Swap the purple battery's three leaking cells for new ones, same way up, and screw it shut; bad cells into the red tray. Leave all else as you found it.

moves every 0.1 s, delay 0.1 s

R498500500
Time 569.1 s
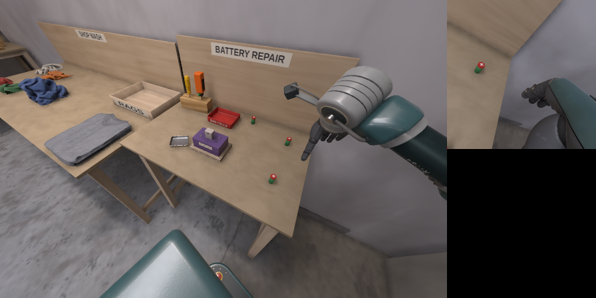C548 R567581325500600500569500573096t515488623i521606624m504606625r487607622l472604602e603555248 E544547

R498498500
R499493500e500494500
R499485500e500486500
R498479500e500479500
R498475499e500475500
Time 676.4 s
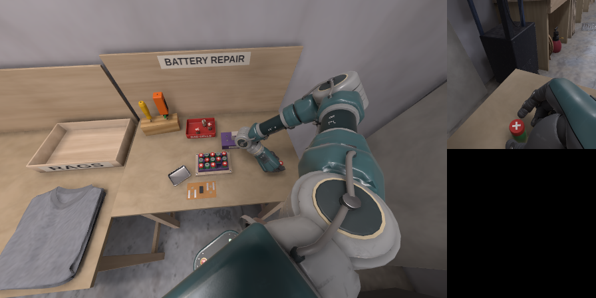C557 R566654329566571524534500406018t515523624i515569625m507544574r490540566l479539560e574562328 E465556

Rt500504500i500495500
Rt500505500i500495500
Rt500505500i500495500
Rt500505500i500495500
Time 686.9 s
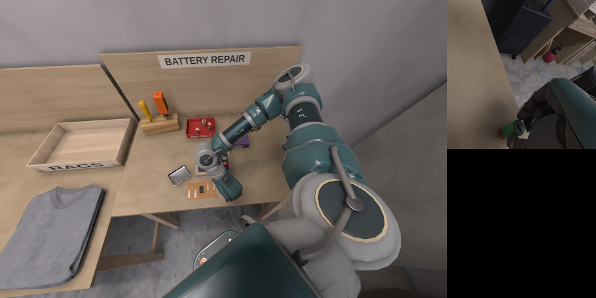C557 R509653296500600499577500436011t515529625i515567625m507543574r490540566l479539560e549562338 E465556

Rt499504500i500496500
Rt500501500i500499500
Rt501506498i501495498m499500499r500500499l500500499
Rt502511497i502490497m500500497r500500497l500500497
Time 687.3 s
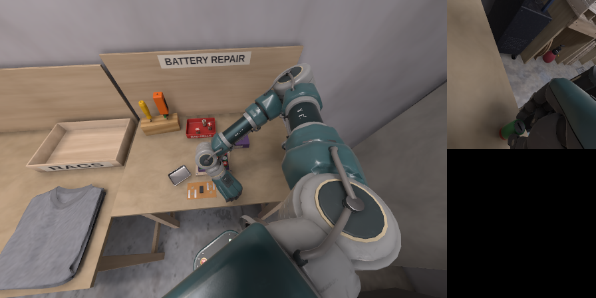C557 R509653296500600499577500436008t515531625i515564625m507543574r490540566l479539560e549562338 E465556

R500498499t502513496i502488497
R498491502m500500497r500500497l501500497
R496481506t501513496m500500497r500500497l501501497
R491467518i501488496m500500497
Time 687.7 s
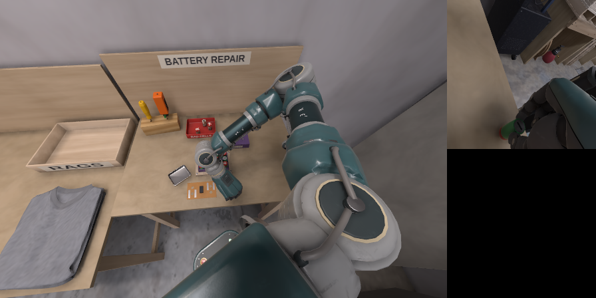C557 R509650297500600499577500436006t515532624i516564625m507543570r490540562l479539556e549562338 E465556

R486457531m500500497r500500497l500500498
R479460545499499500500m500500497l500500498
R476471552m500500497r500501497l500500498e490481502
R477486548
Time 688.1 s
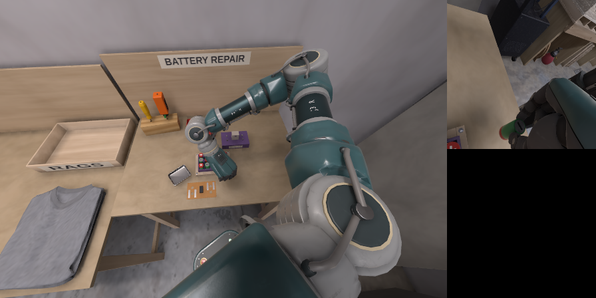C557 R501634315500600498577499436006t515532624i515564625m507543566r490540559l479540553e550552338 E465556

R482499538m500501497r500501498l500501498
R490513522
R496521510
R498521502m500501499r499501499l500501499
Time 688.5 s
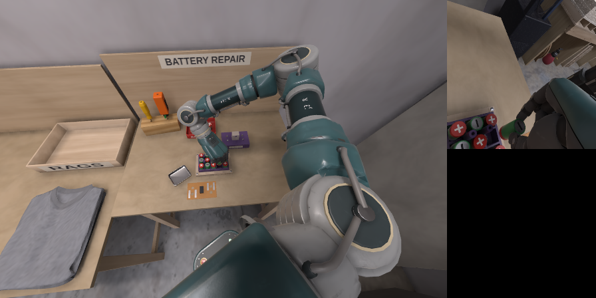C557 R496637325500600498577499436007t515532624i515564625m507544563r490541557l478541552e546552338 E465556

R499516500
R500508499
hold
hold
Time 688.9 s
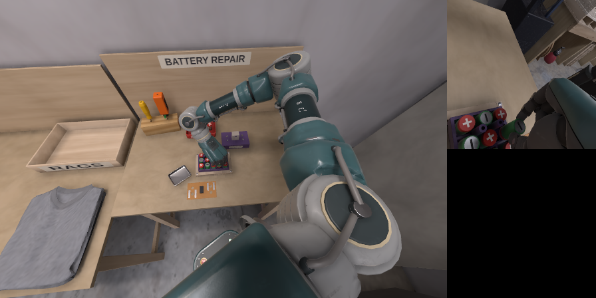C557 R496643326500600499577499436007t515532624i515564625m507545563r490542556l478542551e544556339 E465556

hold
hold
hold
R499499499
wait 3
R500500499
R500500502
R501501503
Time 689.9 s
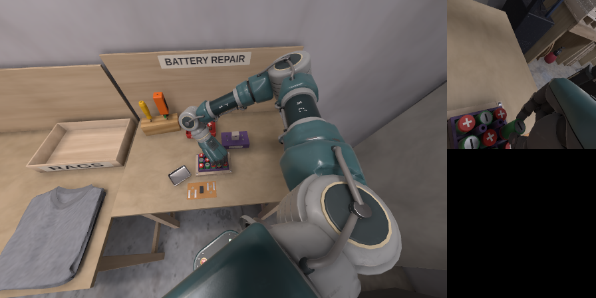C557 R496643326500600499577499436007t515532624i515564625m507545563r490542556l478542551e544555339 E465556

R501502501
R500502499
R500503497
R500504496
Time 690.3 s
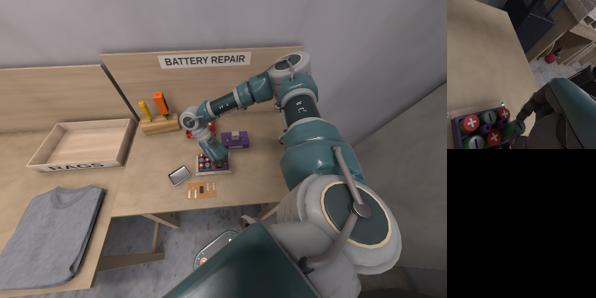C557 R496644327500600499577499436007t515532624i515564625m507545563r490542556l478542551e543556339 E465556

R500505497
R499505499
R499506499
R500506499
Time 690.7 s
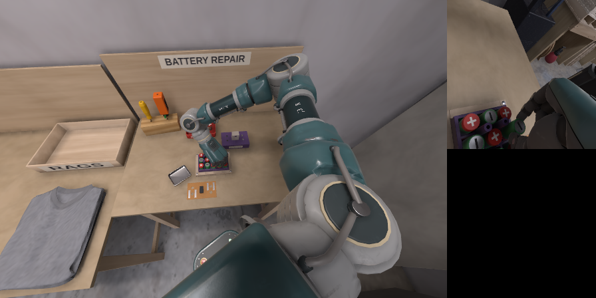C557 R496646327500600499577499436007t515532624i515564625m507545563r490542556l478542551e543557339 E465556

R500505499t502512497r500501500
R500505499
R500505499
R500505499
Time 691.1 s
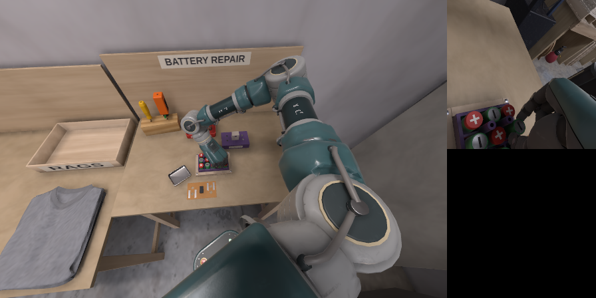C557 R496649327500600499577499436007t515532624i515563625m507545563r490543556l478542551e542559339 E465556

R500505498
R500504498
hold
hold
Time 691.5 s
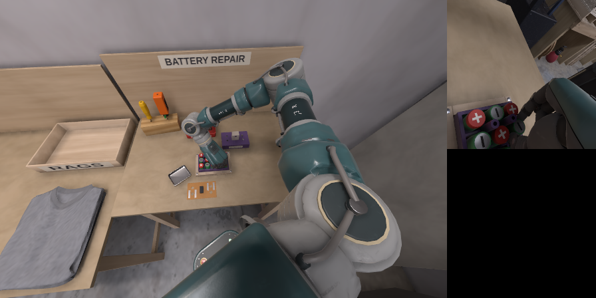C557 R496651327500600499577499436007t515532624i515563625m507545563r490543556l478542551e542560339 E465556

Ri502489497
Rt501506499i501495499
R499498499t500499500i500501500
hold
R500497499t500498500i500501500
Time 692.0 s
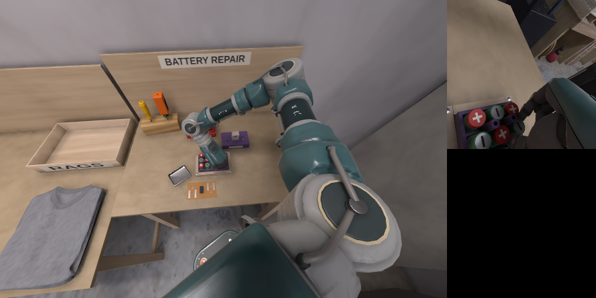C557 R496650327500600499577499436009t515531625i515565625m507545563r490543556l478542551e542559339 E465556

R500491498t500498500i500502500
R500485498500499500500
R498484495500493500500t500497500i500501500m500499502r500499502l500499501
R496487492501485499500t500498500i500499500m500499506l500498504
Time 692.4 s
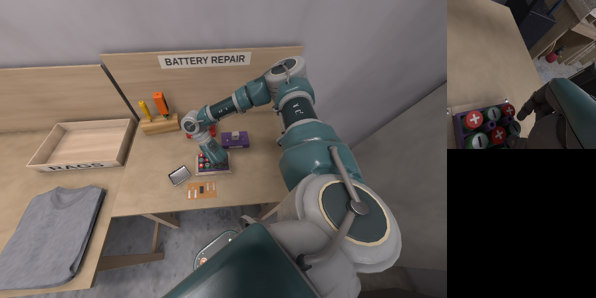C557 R496646327500600499578499437012t515529625i515567625m507545563r490543556l478542551e543557339 E465556

R492492489501475499500i500499500m500498507r500498506l501497504e479493502
R490497487500468500500m500499507r500499504l501499505e476492502
R489499485500464500500m499501504
R490500484500464499500m499501503r500500502l500500503
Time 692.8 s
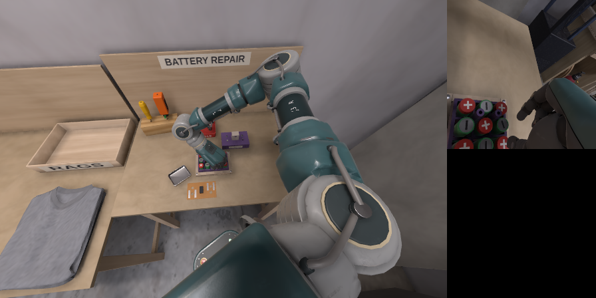C557 R493644323500600499596500471013t515527625i515566625m507543571r490541561l478539556e533554340 E465556

R490500484500464500500m500500502r500500502
R490500485500464500500m500500502r500500502l500500502
R490499485501464500500m500500502r500500502
R490500485501464500500r500500502l501500501
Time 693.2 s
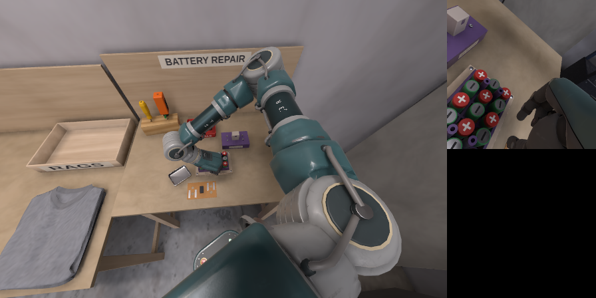C557 R489644317501600499597500523013t515527625i515566625m506544573r490541564l478539559e523554339 E465556

R489500485500464500500
R490500485500464500500r500500501e479494496
R490500485500464500500e478491495
R490500485500464500500
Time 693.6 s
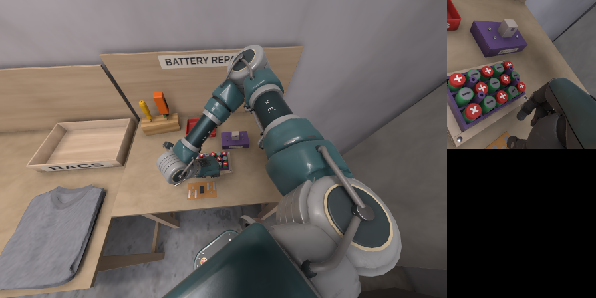C557 R485644312501600500577500564013t515527625i515566625m506544574r490541565l479539559e517552338 E465556

R489500485500464500500
R489501485500464500500
R489505485501465500500
R490512486500466500500
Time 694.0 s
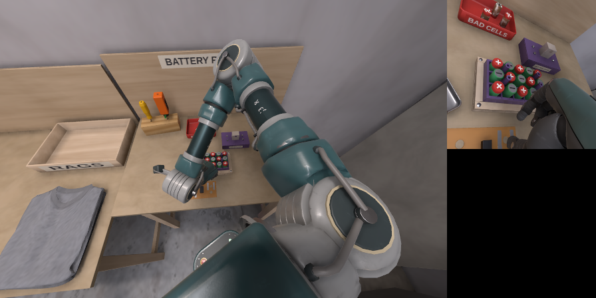C557 R480644305500600500529500596013t515527625i515566625m506544574r490541566l479539559e507549336 E465556

R492521488500471500500e495517499
R494527491500478500500
R497524495500488500500e499521499
R498516497e500513500
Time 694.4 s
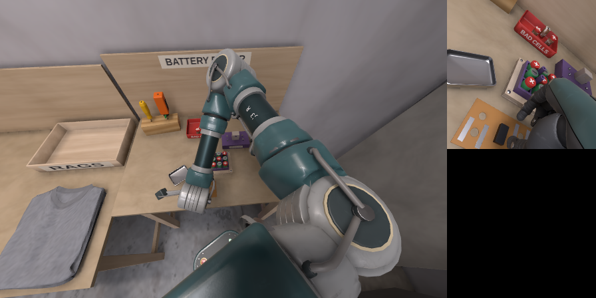C557 R477652301501600500494500600013t515527625i515566625m506544574r490541566l479539559e505554335 E465556

R499508498
hold
hold
hold
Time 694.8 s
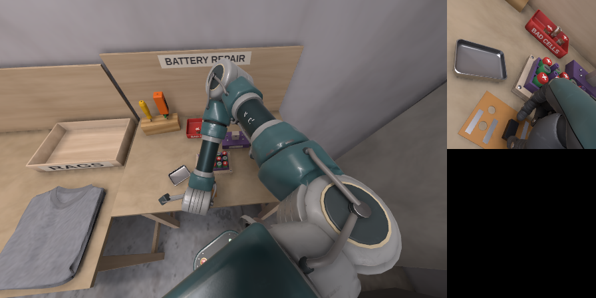C557 R477656301501600500490500599013t515527625i515566625m506544574r490541566l479539559e504558335 E465556

R500501500t501495500i500505500
R499504500501500501500t501493500i500508500
R499507499t500494500e505509502
R500507499e507512501
R500506499e509511502
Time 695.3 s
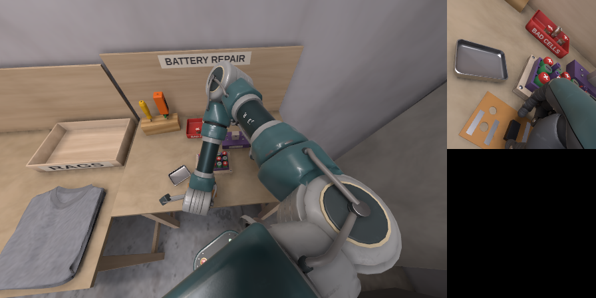C557 R477658301500600500490500599023t515521625i515574625m506544574r490541566l479539559e505561335 E465556

Re509509502
R500501498
hold
hold
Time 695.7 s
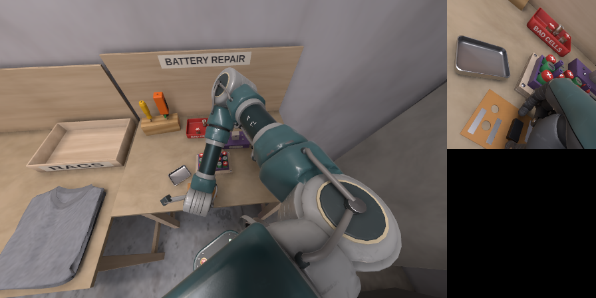C557 R477659301500600500490500599024t515520625i515574625m506544574r490541566l479539559e507564335 E465556

Rt500505500i500498500
Rt500507500i500495500
hold
Rt500506500i500495500
Rt500505500i500495500
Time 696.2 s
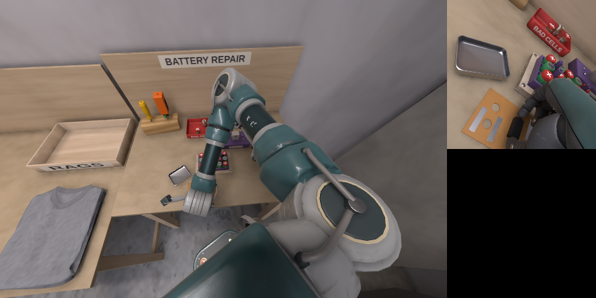C557 R477659301500600500490500599016t515526625i515570625m506544574r490541566l479539559e507564335 E465556

Rt500502499i500499499
Rt500506498i500494498m500500499r500500499l500500499
Rt501512496i501489497m500500497r500500497l500500497
R500499499t501514496i501486497l501500497
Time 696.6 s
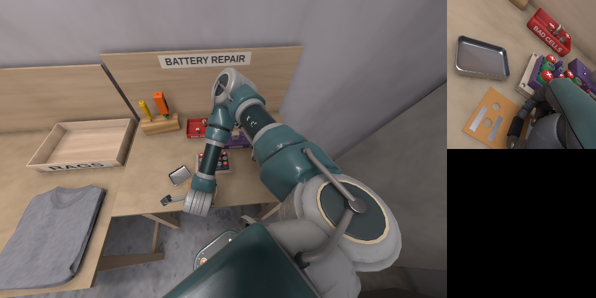C557 R477659301500600500490500599014t515528624i515569625m506544574r490541565l479539559e507563335 E465556

R501492501i502486497m500500497r500500497
R503482506m500500497r500500497l501501498
R507467517m500500497l500500498e533471511
R511457529499500499500m500500497r500500497l500500498e562469514
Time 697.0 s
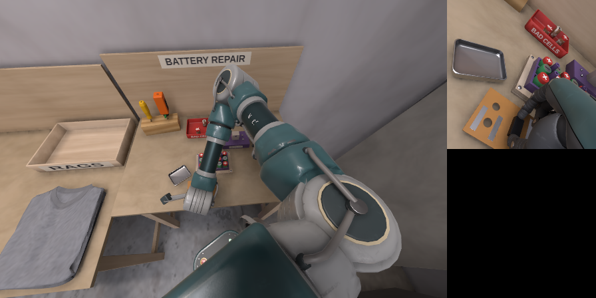C557 R477656302500600500490499599012t515529624i515569625m506544570r490540562l479539556e509560336 E465556

R517457544m500500497l500500498e590477509
R520466552m500500497r500501497l500501498e600490500
R520481550500500501500e586503490
R516495542m500500497r500501498l500501498e560505488
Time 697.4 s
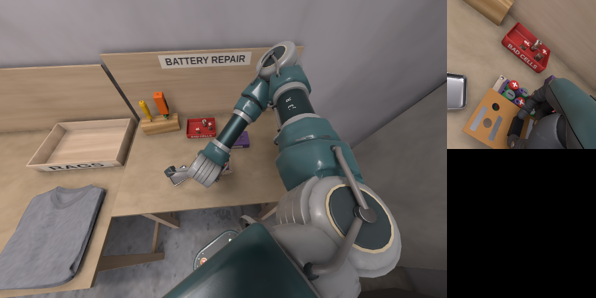C557 R483640319500600500490500599012t515529624i515568625m506544566r490541559l479540553e541552339 E465556

R510505527
R504508515
Rm500501499r499501499l500501499
R501502500
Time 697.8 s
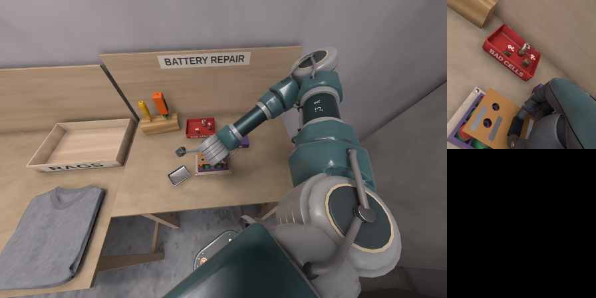C557 R487640332500600500490500599012t515529624i515568625m506544563r490541557l478541551e557553336 E465556

R501500499501501500500
hold
hold
R499499498
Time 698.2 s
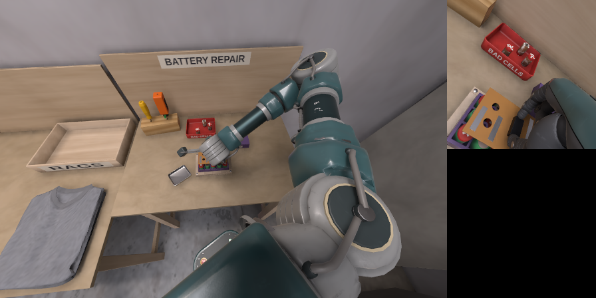C557 R488641333500600500491500600013t515529624i515568625m506545563r490542556l478542551e557553336 E465556

R499500496500499500500
R499500495
R499501496
R499502498
R500503500
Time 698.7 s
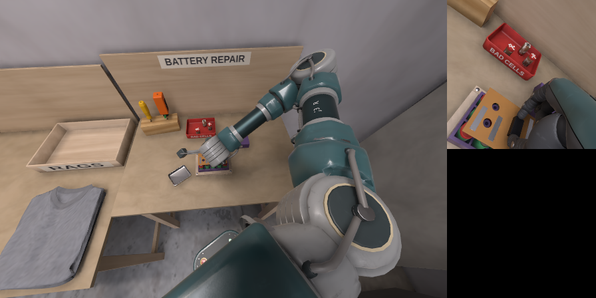C557 R488642332500600500490500599013t515529624i515568625m506545563r490542556l478542551e557554336 E465556

R501504501e506506498
R501504500e506507498
R500505498e505510498
R500506498
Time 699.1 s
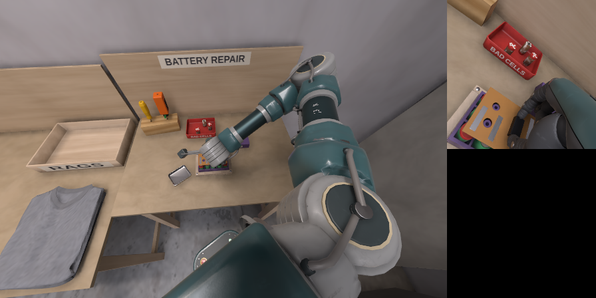C557 R488643333500600500490500599013t515529624i516568625m506545563r490542556l478542551e558555336 E465556

R500499499e502497500
R500499499
hold
hold
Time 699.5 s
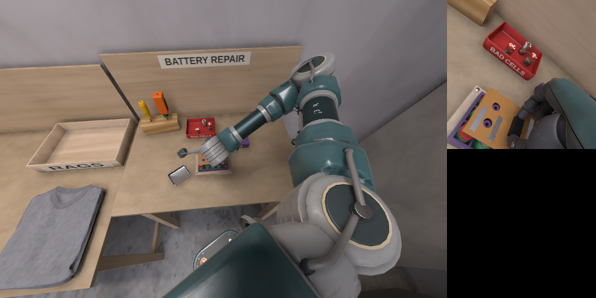C557 R488642333500600500490500599013t515529624i515568625m506545563r490542556l478542551e558555336 E465556

hold
hold
R500500497
hold
R501501497
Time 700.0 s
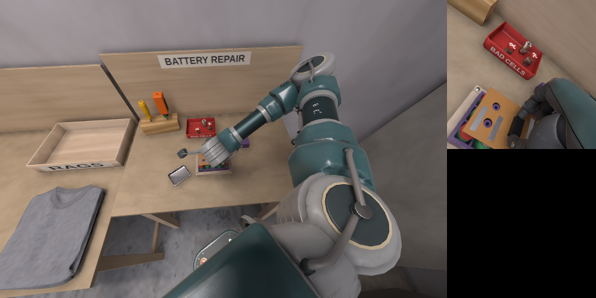C557 R488643332500600500490500599013t515529624i515568625m506545563r490542556l478542551e558555336 E465556

R501501497
R500501497500501500500
R500502498
R499503499
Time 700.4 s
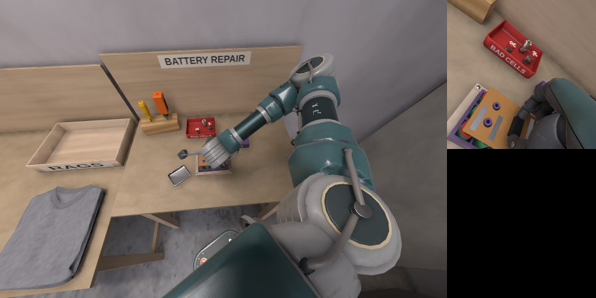C557 R488643332500600500491500600013t515529624i515568625m506545563r490542556l478542551e557556336 E465556

R499504499
R499505499
R500506499
R500504499
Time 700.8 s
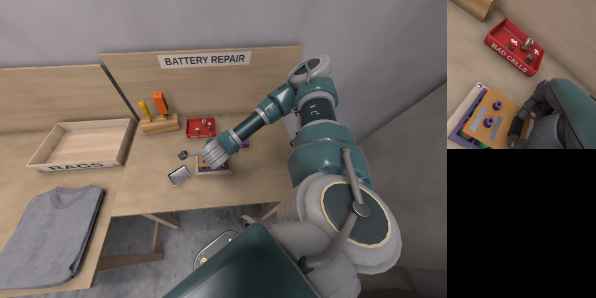C557 R488645332500600500491500600013t515529624i515568625m506545563r490542556l478542551e557557336 E465556

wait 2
Rt501508498i501491498r500501500
R500499499t500502500i500498500r500501500
Rt500499500i500501500r500499500
R500498498t500499500i500502500r500499500
R500492498t500498500i500502500
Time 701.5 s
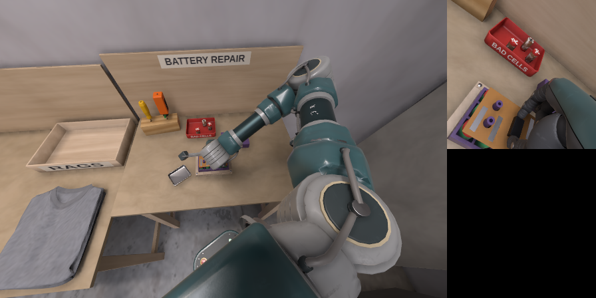C557 R488646332500600500491500600015t515527624i515570625m506545563r490542556l478542551e557557336 E465556

R501485500t500498500i500502500
R505479506t500492500i500506500m500499503r500499502l500499501
R511479514t500490500i500507500m500499506r500499506l501497503
R520486525m500500506l500499504
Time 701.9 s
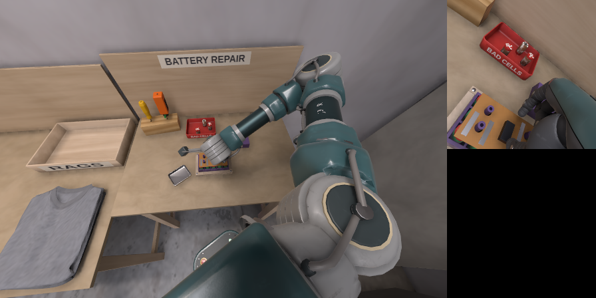C557 R490639335500600500491500600025t515520624i515576625m506544566r490541558l478540552e563553334 E465556

R529494535m500500506l501499503
R535499543m500500506r500500502l500501504
R537499546500499501500r500500502l501499504e546504472
R535500544r500500502l501499504
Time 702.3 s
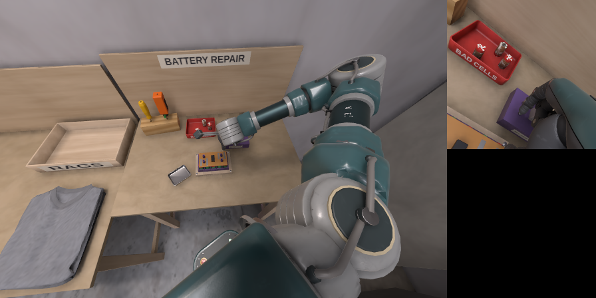C557 R503637352500600500490500600030t515516624i515578625m506544573r490541563l478540557e581552325 E465556

R531503539r500500502
R523509530r500500502
R515516520
R508517509
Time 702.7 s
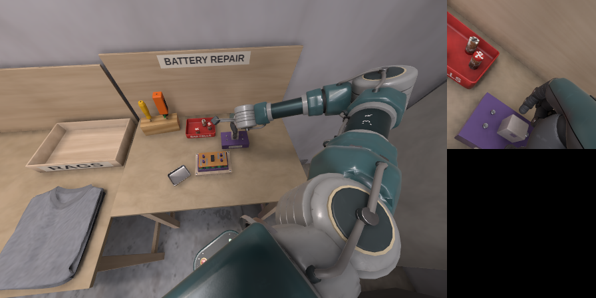C557 R513640365500600500490500599030t515516624i515578625m506544574r490540565l479539559e587553320 E465556

R503513502
R500507499
hold
hold
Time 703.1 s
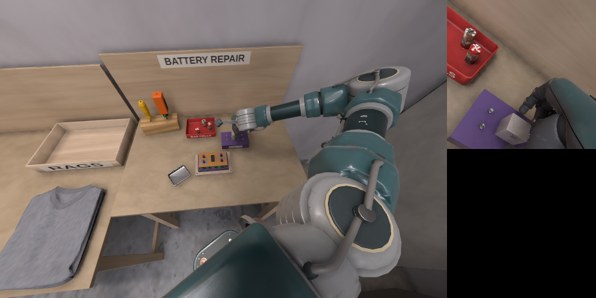C557 R515645367500600500490500599030t515516624i515578625m506544574r490541565l479539559e586554320 E465556

hold
R500504500500501499500t500505500i500495500
R500508502
R500507501t500505500i500495500
Rt500504500i500495500
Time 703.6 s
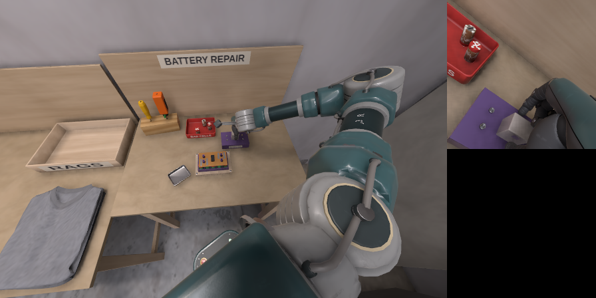C557 R515647368501600500490500600023t515520624i515573625m506544574r490541565l479539559e585555322 E465556

Rt500504500i500495500
Rt500504500i500495500
Rt500504500i500495500
Rt500504500i500495500
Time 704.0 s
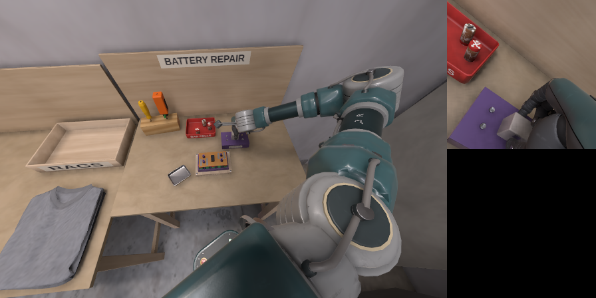C557 R515647367501600500491500600017t515524624i515568626m506544574r490541565l479539559e585555322 E465556

Rt500504500i500495500
Rt500499500i500494500
Rt500504499i500495499
Rt501510498i501491497m500500497r500500498l500501498
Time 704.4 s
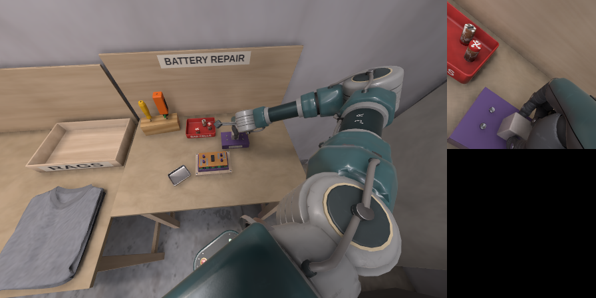C557 R515647368501600500490500600014t515525625i515564626m506544574r490541565l479539559e585555322 E465556

R500499499t502515496i502489496r500500497l501500497
R499496499m500500497l501500497
R498490497t501515496i502488496m500500497r500500497l501500497
R495483492i502487496m500500497r500500497
R488470484t501513497m500500497l500500498
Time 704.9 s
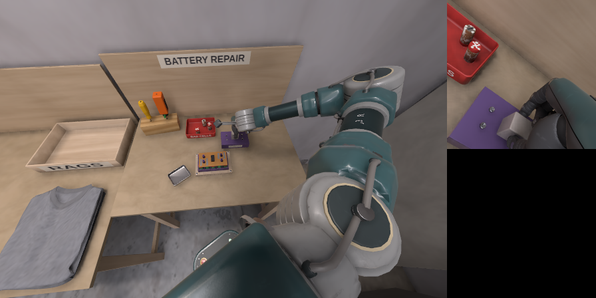C557 R514645367501600500491500600012t515527624i516564625m507544570r490540562l479539556e586554321 E465556

R480459474m500500497r500501497l500500498
R472457463
R465463455m500500497r500501497l500501498
R462476452
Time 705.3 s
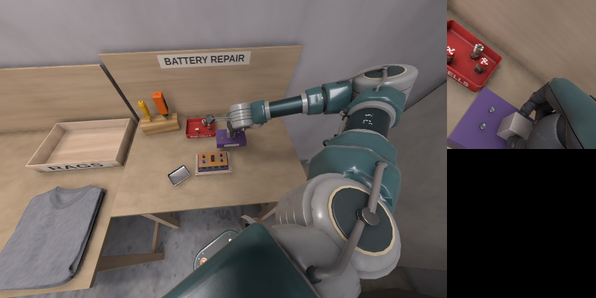C557 R505630356500600500491500600012t515527624i516564625m507544566r490541558l479539553e584552322 E465556

R462489452m500500497r500501498
R467498458m500501498l500501499
R474502466
R484509477
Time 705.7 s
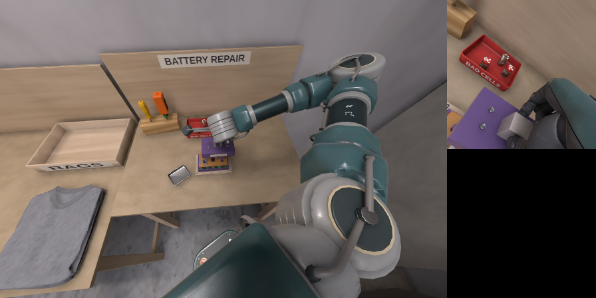C557 R491625338500600500491500600012t515527624i516564625m507545563r490542556l478541552e569552332 E465556

R491515486
R496516493
R498513497
R499507499
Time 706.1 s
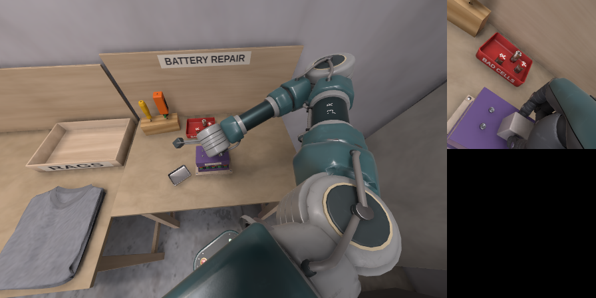C557 R488631333500600500491500600012t515527624i516564625m507545563r490542556l478541551e563555334 E465556

hold
hold
hold
R501500499
R501501499
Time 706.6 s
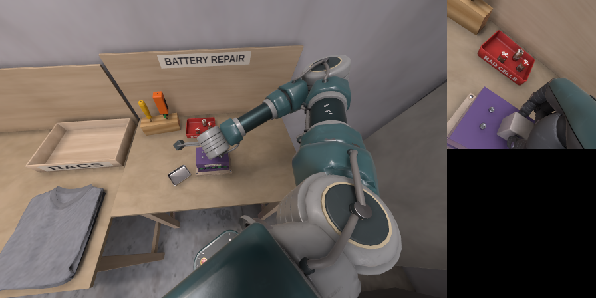C557 R488632333500600500491500600012t515527624i516564625m507545563r490542556l478541551e563555334 E465556

R501503499500501499500
R500505499
R499506498500500500500
R499505498
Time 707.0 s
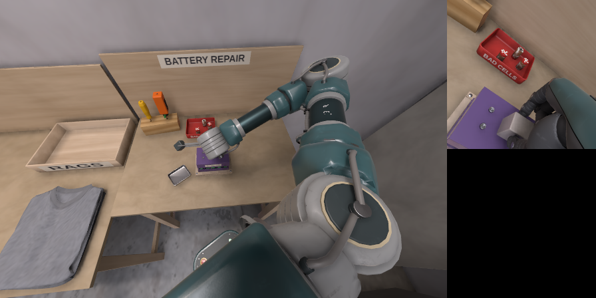C557 R488634333501600500492500600012t515527624i516564625m507545563r490542556l478541551e563556334 E465556

R500502499
R500500499
hold
hold
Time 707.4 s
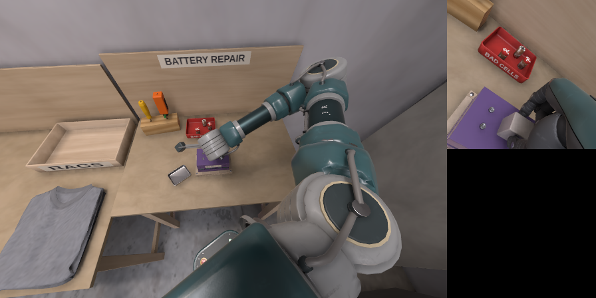C557 R488635333500600500491500600012t515527624i516564625m507545563r490542556l478541551e563556334 E465556

R499500498
R499501498
R499502499500501500500
R500504499
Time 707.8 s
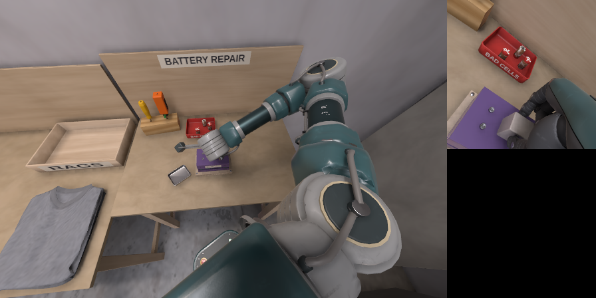C557 R488636333500600500491500600012t515527624i516564625m507545563r490542556l478541551e562557334 E465556

R500504499
R499503499
hold
R498500499
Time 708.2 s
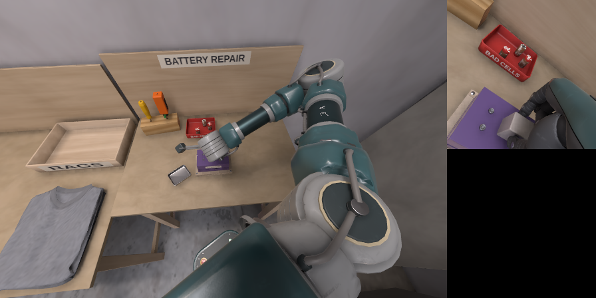C557 R488637333500600499492501600012t515527624i516564625m507545563r490542556l478541551e562557334 E465556

R498499498
R498499497
R500499496
R501500496
